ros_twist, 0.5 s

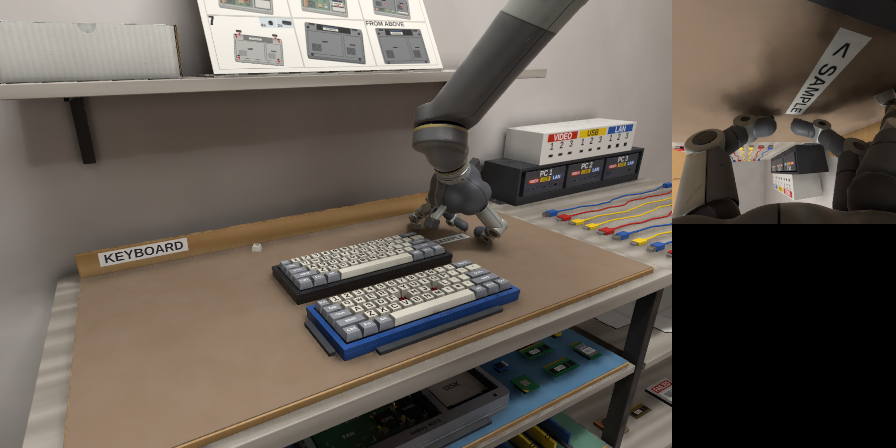R 528 -460 27, -1 -58 -81, 98 -16 10, 17, tips 0 -22 158, 30 126 156, 0 19 160, -30 125 157. Base. Camera 203 349 352, 61 -71 -35, -76 -65 -2

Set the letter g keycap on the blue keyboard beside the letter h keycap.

twist: {linear: {x: -0.134, y: 0.072, z: 0.000}, angular: {x: 0.00, y: 0.00, z: 0.00}}
gripper: {position: 0.017}
thumb: {thumb_x: 0.000, thumb_y: 0.000, thumb_z: 0.000}
index: {index_x: 0.000, index_y: 0.000, index_z: 0.001}
middle: {middle_x: 0.000, middle_y: 0.000, middle_z: 0.000}
ring: {ring_x: 0.000, ring_y: 0.000, ring_z: 0.000}
cmd_vel: {linear: {x: 0.000, y: 0.000}, angular: {z: 0.000}}
